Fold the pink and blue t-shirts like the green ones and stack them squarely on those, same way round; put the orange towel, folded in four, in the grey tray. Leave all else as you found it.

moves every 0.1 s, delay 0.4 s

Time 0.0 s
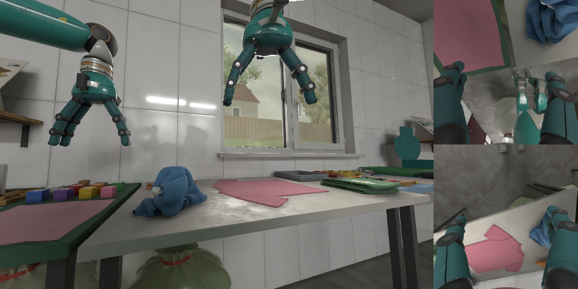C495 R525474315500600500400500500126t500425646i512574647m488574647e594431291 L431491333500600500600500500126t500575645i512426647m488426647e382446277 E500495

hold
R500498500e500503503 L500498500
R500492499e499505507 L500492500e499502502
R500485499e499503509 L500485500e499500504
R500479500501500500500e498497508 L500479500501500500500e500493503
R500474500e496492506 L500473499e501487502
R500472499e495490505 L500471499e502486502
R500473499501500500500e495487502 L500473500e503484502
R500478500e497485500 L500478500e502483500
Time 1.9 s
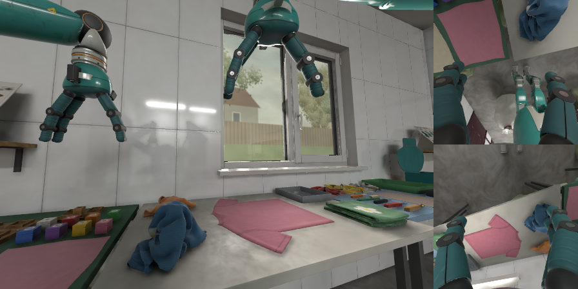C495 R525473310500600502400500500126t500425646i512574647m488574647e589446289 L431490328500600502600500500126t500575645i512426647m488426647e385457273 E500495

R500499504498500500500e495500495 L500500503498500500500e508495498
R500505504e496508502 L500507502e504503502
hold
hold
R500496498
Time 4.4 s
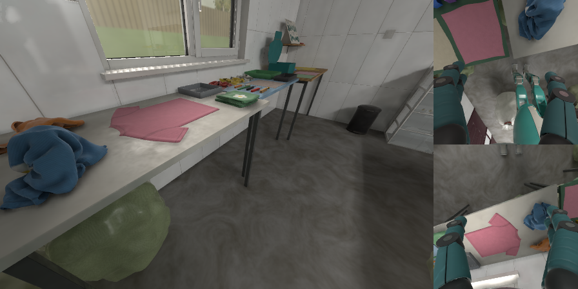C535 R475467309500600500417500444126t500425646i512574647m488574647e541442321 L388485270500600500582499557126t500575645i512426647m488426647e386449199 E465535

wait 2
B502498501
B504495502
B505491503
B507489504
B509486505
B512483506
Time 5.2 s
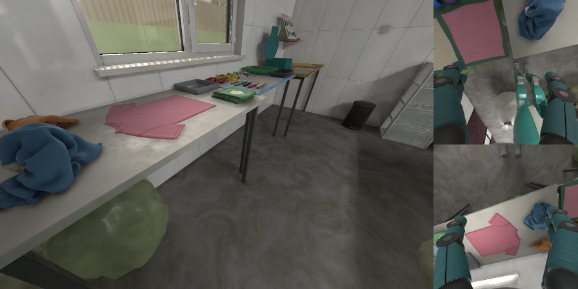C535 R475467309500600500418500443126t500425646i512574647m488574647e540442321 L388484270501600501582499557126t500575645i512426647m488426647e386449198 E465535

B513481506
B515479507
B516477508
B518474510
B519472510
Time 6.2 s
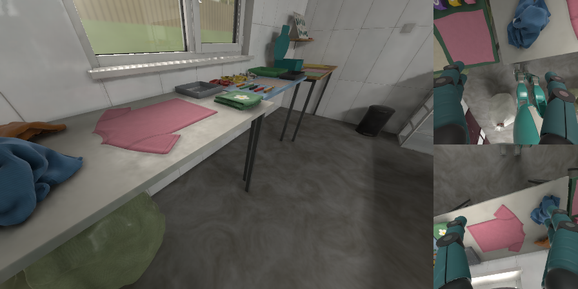C535 R475467309500600500418500443126t500425646i512574647m488574647e540442319 L388484270500600501582499557126t500575645i512426647m488426647e385449197 E465535

B526463513
B526462513
R500500500 B527461514
B527461514
B527461514
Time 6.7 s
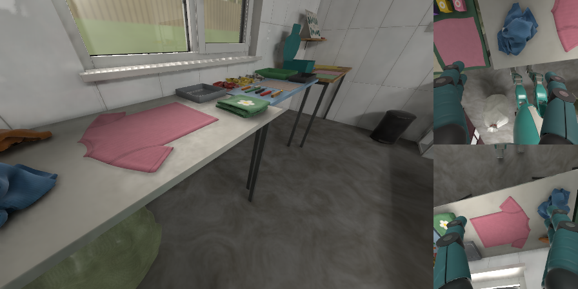C535 R475467309500600500418500443126t500425646i512574647m488574647e540442319 L388484270500600501582499557126t500575645i512426647m488426647e385449196 E465535

B528461514
B528461514
B527461514
B526461514
B526462514
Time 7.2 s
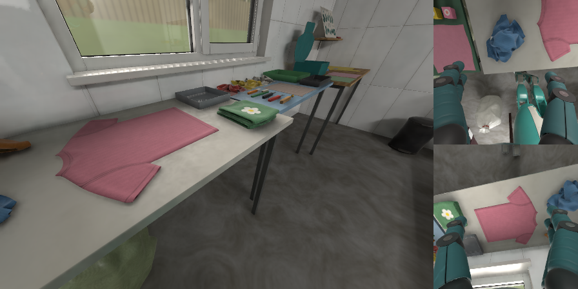C535 R475467309500600500418500443126t500425646i512574647m488574647e540442322 L388484270500600501582499557126t500575645i512426647m488426647e386449198 E465535

B525464513
B525465513
B524466512
B522467511
B521469511
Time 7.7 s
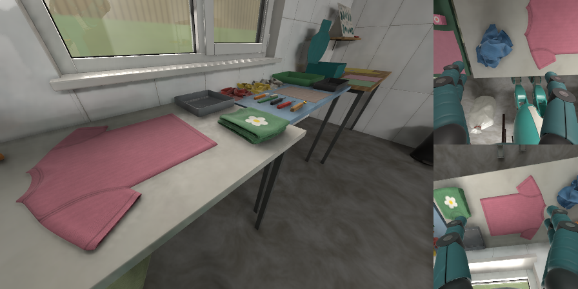C535 R475467309500600500418500443126t500425646i512574647m488574647e540442319 L388484270500600500582499557126t500575645i512426647m488426647e385449196 E465535

B520472511
B518474510
B516475508
B515478507
B514480507
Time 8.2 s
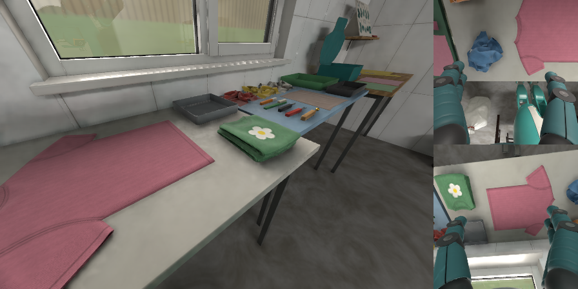C535 R475467309500600500418500443126t500425646i512574647m488574647e540442320 L388484270500600500582499557126t500575645i512426647m488426647e385449197 E465535

B512483507
B510486505
B508488504
B506491503
B504494502
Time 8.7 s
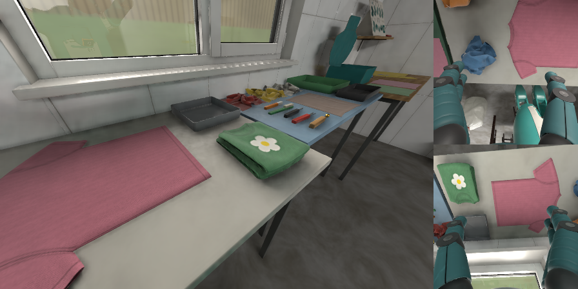C535 R475467309500600500418500443126t500425646i512574647m488574647e540442320 L388484270500600500582499557126t500575645i512426647m488426647e386449197 E465535

B502497501
hold
hold
hold
hold
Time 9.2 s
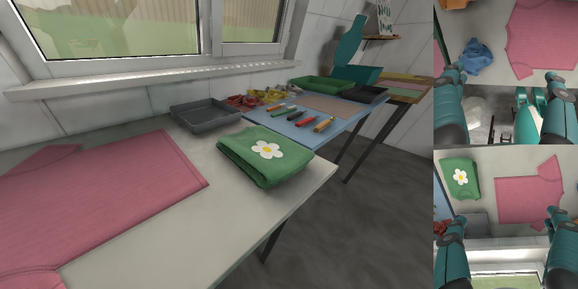C535 R475467309500600500418500443126t500425646i512574647m488574647e540442321 L388484270500600500582499557126t500575645i512426647m488426647e386449198 E465535

hold
E508502
E531508
E564516
E595524
E614529
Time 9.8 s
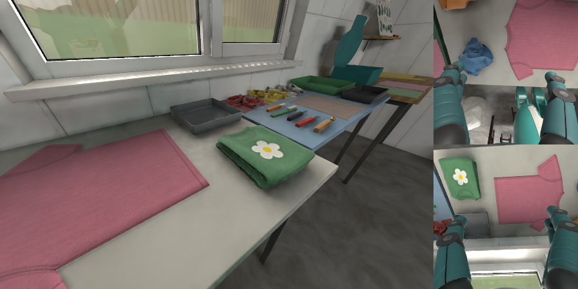C535 R475467309500600500418500443126t500425646i512574647m488574647e540442321 L388484270500600500582499557126t500575645i512426647m488426647e386449198 E465535

E615529
E597524
E564516
hold
hold
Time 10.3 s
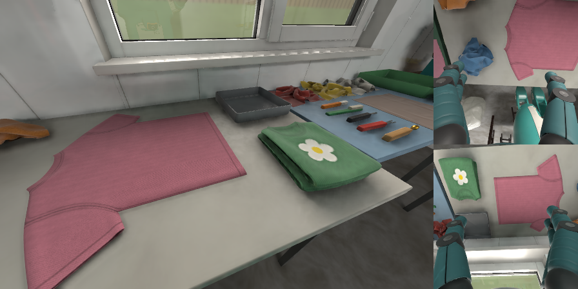C542 R515464313500600500401500487126t500425646i512574647m488574647e578439294 L419482318501600500599499513126t500575645i512426647m488426647e385447255 E492542

hold
hold
hold
hold
R500502500 L501502498
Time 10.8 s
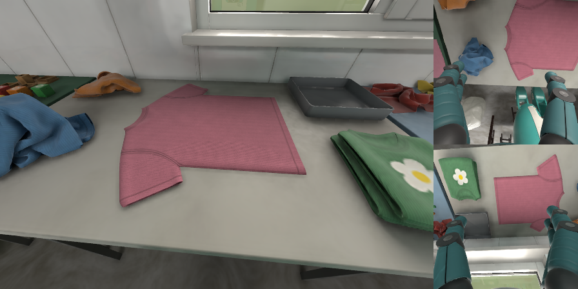C545 R533463308500600500400500509126t500425646i512574647m488574647e591438276 L441481334501600500600499491126t500575645i512426647m488426647e393445280 E505545

R500506499t500503500i500497500m500497500e504497497 L502505496t500497500i500503500m500503500e497498497
R501512498t500505502i500496501m500496501e508495495 L504509493t500495502i500504502m500504502e496499496
R502516497t500503500i500498500m500498500e510496494 L506512490t500497500i500503500m500503500
R502521497t500504501i500498501m500498501e510498494 L507517487t500496501i500503501m500503501
R502524497t500511503i500491503m500491503e510499494 L508519486t500489503i500509502m500509502
R502524496t500503499i500497499m500497499e510498493 L509519485t500497499i500503499m500503499
R502526496e509499495 L509521484
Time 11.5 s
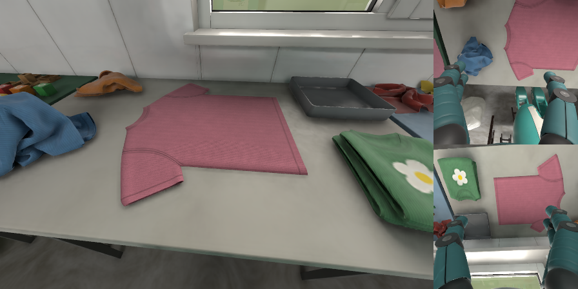C545 R533467308500600500400500509125t500428647i512571647m488571647e594437274 L442483332501600500600499491126t500572646i512429647m488429647e392446279 E505545

R502525497t500498498i500501498m500501498e508503496 L509519485t500502497i500500498m500500498
R502525497t500501499i500497499m500497499 L508519485t500499499i500503499m500503499
R502523497t500503500i500496500m500496500 L508518485t500496500i500504500m500504500
R503526496t500504500i500496500m500496500 L508521485t500495500i500505500m500505500
R503525496i500495500m500495500 L509519485i500505500m500505500
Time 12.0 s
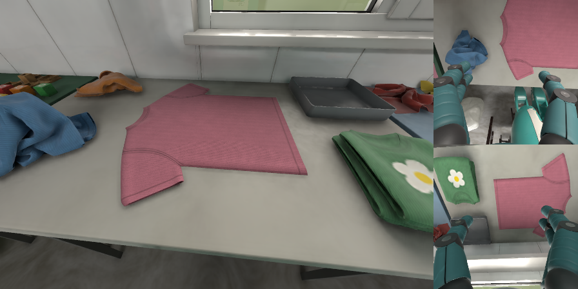C545 R534481306500600500400500509116t500434646i512566647m488566647e598437271 L447495323500600500600500491115t500566646i512435647m488435647e389450278 E505545

R502524496t500507500 L509519485500501500500t500493500i500505500m500505500
R502525496t500508500i500495500m500495500 L509520485t500498500i500505500m500505500
R502525497t500505500i500495500m500495500 L508520485t500495500i500505500m500505500
R502525497t500506500i500495500m500495500 L509519485t500498500i500505500m500505500
R502524496t500503500i500495500m500495500 L509519485t500494500i500505500m500505500
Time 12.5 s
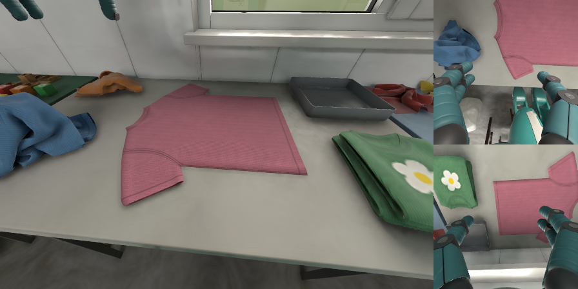C545 R535494304500600500400500509105t500438646i512560647m488560647e602444271 L451505316500600500600500491103t500561646i512441647m488441647e387454277 E505545

R502524496500501500500t500506499i500495500m500495500e504509499 L509519485t500492500i500505500m500505500
R502525497t500504499i500495500m500495500e504509500 L509520485t500494500i500505500m500505500
R502525497t500506500i500495500m500495500e504511500 L508520484t500493500i500505500m500505500
R502525497i500495500m500495500 L508519485t500496500i500505500m500505500
R502523496500500501500t500506500i500495500m500495500 L509518485t500494500i500505500m500505500
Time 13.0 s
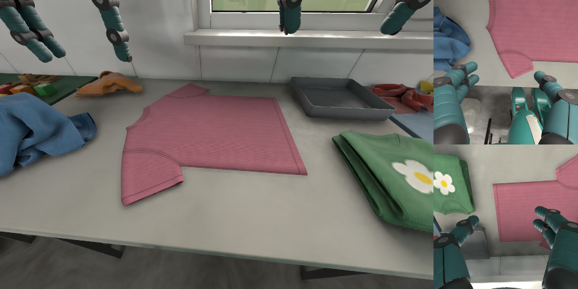C545 R537508302500600500400500510087t500448646i512552647m488552647e604450271 L456516307500600500600500490086t500553646i512449647m488449647e387458277 E505545

R502525496t500504500i500495500m500495500 L509520485i500505500m500505500
R502525497t500506500i500495500m500495500 L508520485t500499500i500505500m500505500
R502525497t500503500i500495500m500495500 L508519485t500496500i500505500m500505500
R502524496t500504500i500495500m500495500 L509519485t500496500i500505500m500505500
R502524496t500504500i500495500m500495500 L509519485t500495500i500505500m500505500
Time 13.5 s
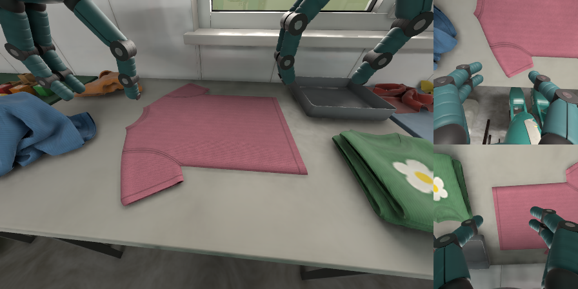C545 R538522300500600500401500510072t500456646i512545647m488545647e606457271 L461527298500600500600500490071t500544646i512456647m488456647e389464279 E505545

R502525496t500505500i500495500m500495500 L509519485t500495500i500505500m500505500e507510504
R502525497t500505500i500495500m500495500 L508519485t500495500i500505500m500505500
R502522497t500505500i500495500m500495500 L507518487500501500500t500495500i500505500m500505500
R501518497t500505500i500495500m500495500 L506515488t500495500i500505500m500505500
R501513498t500503500i500498500m500498500 L505510492i500502500m500502500
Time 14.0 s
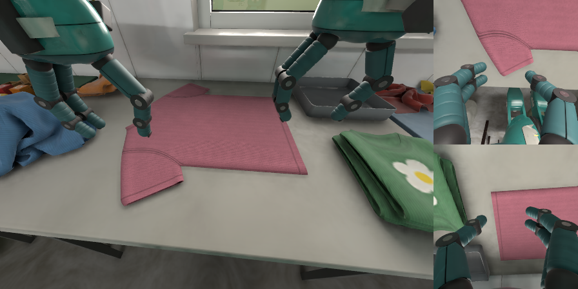C545 R539534298500600500400500510060t500461646i512539647m488539647e607464270 L465536291500600500600500490060t500540646i512463647m488463647e392471281 E505545

R501508499t500510498i500493499m500493499 L503507495t500490498i500508499m500508499
Rt500503500i500498500m500498500 Lt500497500i500503500m500503500
Rt500499500 Lt500501500i500499500m500499500
Li500497501m500497501
Li500498500m500498500
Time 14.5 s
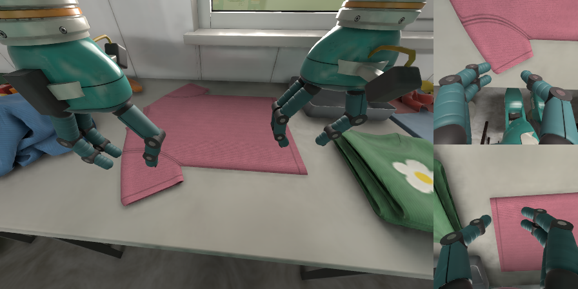C545 R540544297500600500400500510045t500470645i512532646m488532646e607469270 L469544285500600500599500489044t500531645i512470646m488470646e394476282 E505545

R500501500 L500500500
R500502500 L500501500
R500504500 L500504500
R500507500 L500507500
R500510500e498502501 L500510500
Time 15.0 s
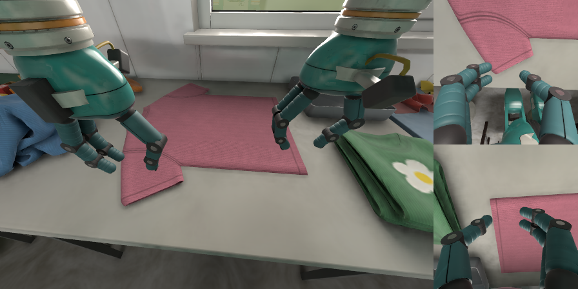C545 R540545297500600500400500510045t500469645i512530647m488530647e607469270 L469545285500600500599500489045t500532645i512470647m488470647e394476282 E505545

R500512501 L500513500
R500514501 L500515500
R500516500 L500515499
R500515500 L500515500
R500514500 L500515500
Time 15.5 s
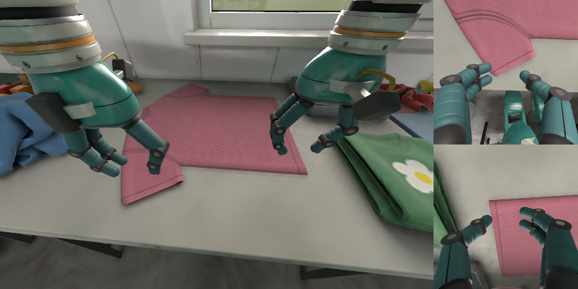C545 R540549297500600500400500510045t500469645i512530647m488530647e606471270 L469549285500600500599500490045t500532645i512470646m488470646e395479282 E505545

R500514500 L500515500
R501514500 L500513500
R501512500 L500511500
R500508500 L500508500
R499505500 L500505500
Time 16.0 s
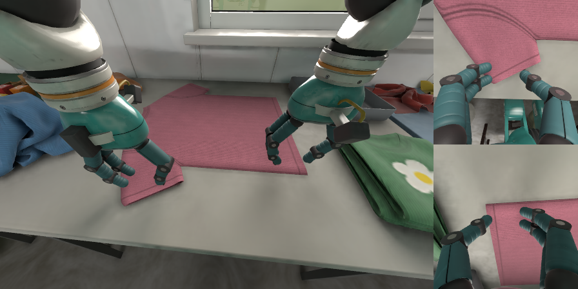C545 R540558297500600500400500510045t500469645i512530647m488530647e605476270 L469558285500600500599500489045t500532645i512470646m488470646e395484281 E505545

L500503500
R500501500
hold
hold
R499502500t500502500i500498500m500498500 Lt500497500i500502500m500502500
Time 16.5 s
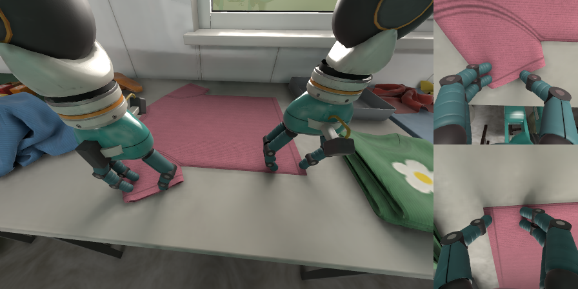C545 R540561297500600500400500510045t500469645i512530647m488530647e605478270 L469561285500600500599500489045t500532645i512469646m488470646e396486281 E505545

R499503500t500508499i500494499m500494499 Lt500490498i500507499m500507499
R499503500t500516496i500487497m500488497 Lt500481495i500514497m500514497
R499503500t500524492i500481495m500481495 Lt500475491i500520495m500520495
R498502500t500521492i500483495m500482495 Lt500480493i500517496m500517496
Rt500512497i500489498m500488498 Lt500490498i500511498m500511498
R499499501t500501502i500496501m500496501 Lt500500503i500503501m500503501
R499499501t500497504i500499502m500500502 Lt500503503i500501501m500501501
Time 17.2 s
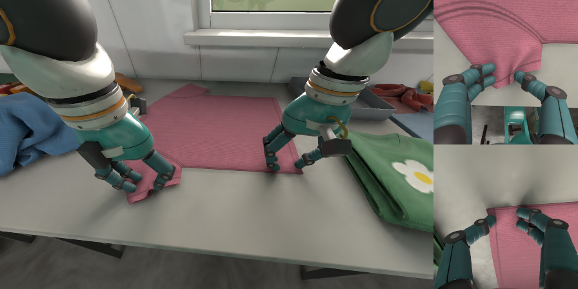C545 R539562297500600500400500510011t500488640i512516643m488516643e604479270 L469561285500600500599500489007t500510639i512485643m488485643e396486280 E505545

R498500500t500495503i500502501m500502501 Lt500505503i500498502m500497502
R498501500t500492504i500505502m500505502 Lt500509504i500495503m500494503
Rt500490504i500507503m500507503 Lt500511504i500492503m500492503
R499501500t500494503i500504502m500505502 Lt500508504i500495503m500495503
R498501500t500495503i500503502m500503502 Lt500506503i500495502m500496502
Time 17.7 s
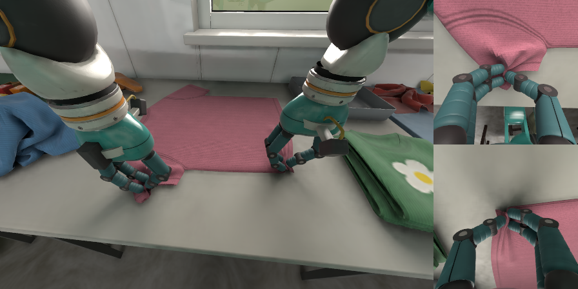C545 R538562297500600500400500510005t500490642i512512644m488511644e604479271 L469561285500600500599500489003t500509641i512489644m488489644e396486280 E505545

R498502500499501500500t500499502i500500501m500500501 Lt500500501i500499501m500499501
Rt500504499i500496499m500497499 Lt500494498i500503499m500503499
R498503500t500512495i500490496m500491497 Lt500487495i500509497m500509497
R498503500t500520490i500484493m500484494 Lt500479490i500515494m500515494
R498502500t500520489i500483493m500483493 Lt500480489i500516493m500516493
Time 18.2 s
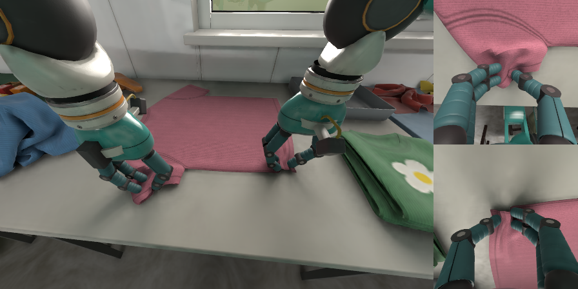C545 R538561297500600500401500511014t500484645i512516647m488515646e603479271 L469561285500600500599500489015t500517645i512485646m488485646e396486281 E505545

R498500500t500516491i500486494 Lt500483491i500515494m500514494
R498500500t500517491m500487494
Ri500487494
Lt500484491
R500501500i500486494 Li500515493m500511495
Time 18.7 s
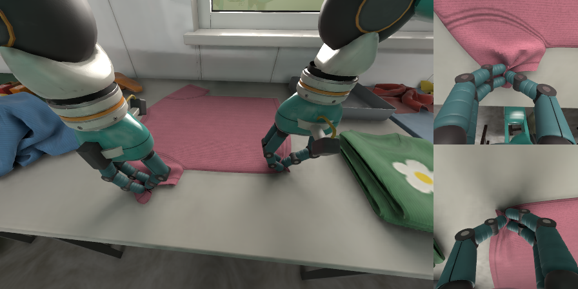C545 R537561297500600500401500511000t500493641i512507644m488508644e602479272 L469561285500600500599500490000t500506641i512492644m488494643e396486280 E505545

Rm500486494
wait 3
R500500500 L500498500
R500498500 L500495500
R500496501 L500489501t500484491
R500493501t500517491 L500484503
R500491502 L501480506
R501490504m500486494 L501478508i500515493m500511495
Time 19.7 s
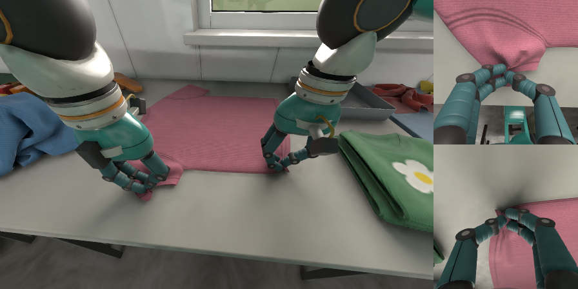C545 R536561297500600500401500511000t500493642i512507644m488508644e602479272 L469560285500600500599500490000t500506641i512492644m488496643e396485280 E505545

R501491505t500518490i500485493 L501479510t500484491
R500491505m500485493 L502479513
R500491506 L501481515t500483491
R501492507 L501482516i500516493
R501493508 L502484518
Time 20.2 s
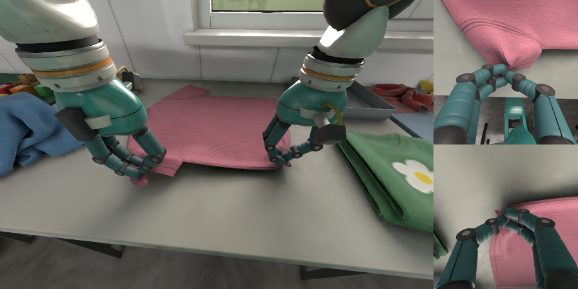C545 R537556299500600500401500511000t500494642i512507644m488508644e602477272 L469548289500600500599500489000t500506642i512492644m488497643e395479282 E505545

R501493508 L502485519m500511495e505488505
R501493508 L502487520t500483490i500517492
R502494509 L502488521m500511494
R501495509 L502489522m500511494
R501495509 L502491522
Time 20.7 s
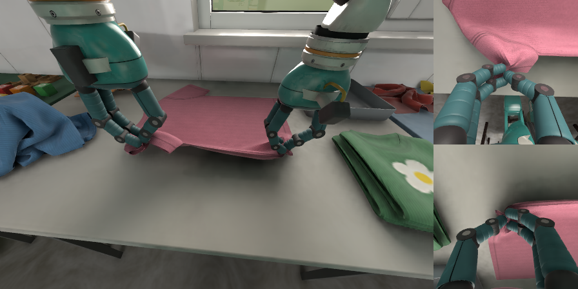C545 R537552303500600500401500511000t500494642i512507644m488508644e602474273 L470540297500600500599500490000t500505642i512492645m488497643e397473284 E505545

R501496510 L503492523
R501497510 L503494523
R501498509e497495502 L502496522
R501498507 L502497518
R501498505 L501498513
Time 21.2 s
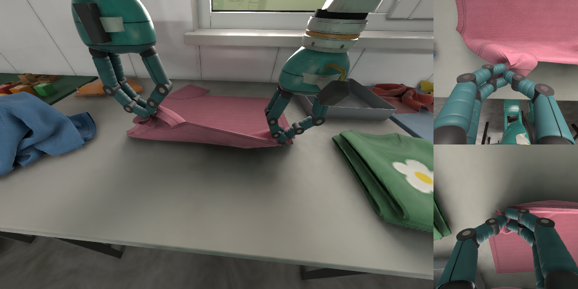C545 R538549308500600500401500511000t500494642i512507644m488508644e601473274 L472534310500600500599500489000t500505642i512492645m488497643e400470286 E505545

R501500503 L500500508
hold
R500500501
hold
L500500500
